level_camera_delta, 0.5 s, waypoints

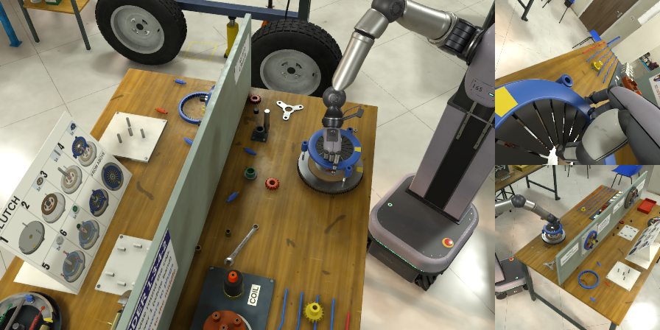R 268 1128 928, 5 100 -5, -13 -4 -99, 30, tips 15 18 97, 13 82 105, 5 38 53, -9 37 47. Base. Camera 1244, 0 78 63, 100 0 0

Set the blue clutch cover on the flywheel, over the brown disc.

R501509499502499499485t499509495i501472501m500500500r500500500 B500500500
